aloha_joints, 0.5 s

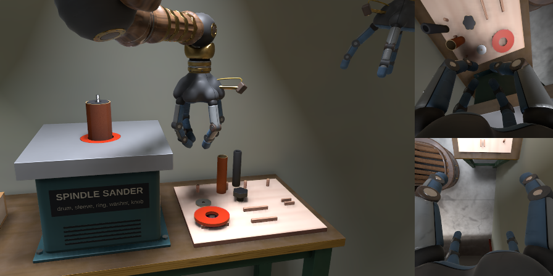R joints 36 79 -83 104 -98 93 -77, 674 -78 382, 2 11 -99, 81 -59 -5, 195, tips 0 -110 179, 109 0 179, 0 109 179, -109 0 179. L joints 69 67 -96 97 67 -88 61, 646 438 194, -1 0 -100, -86 -52 1, 44, tips 0 32 178, 32 0 178, 0 -32 178, -31 0 179. Torso joints 486. Base. Camera -255 510 475, 95 -10 -29, -10 -99 2
[1.200, 1.173, -1.669, 1.690, 1.170, -1.531, 1.059, 0.23, 0.000, 0.032, 0.178, 0.032, 0.000, 0.178, 0.000, -0.032, 0.178, -0.031, 0.000, 0.179, 0.630, 1.376, -1.457, 1.809, -1.712, 1.619, -1.351, 1.00, 0.000, -0.110, 0.179, 0.109, 0.000, 0.179, 0.000, 0.109, 0.179, -0.109, 0.000, 0.179, 0.486, 0.000, 0.000, 0.000]

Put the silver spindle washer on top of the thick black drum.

[1.154, 1.058, -1.766, 1.535, 1.054, -1.379, 1.009, 0.23, 0.000, 0.032, 0.178, 0.032, 0.000, 0.178, 0.000, -0.033, 0.179, -0.032, 0.000, 0.179, 0.629, 1.376, -1.456, 1.808, -1.711, 1.620, -1.351, 1.00, 0.000, -0.110, 0.179, 0.109, 0.000, 0.179, 0.000, 0.109, 0.179, -0.109, 0.000, 0.179, 0.486, 0.000, 0.000, 0.000]
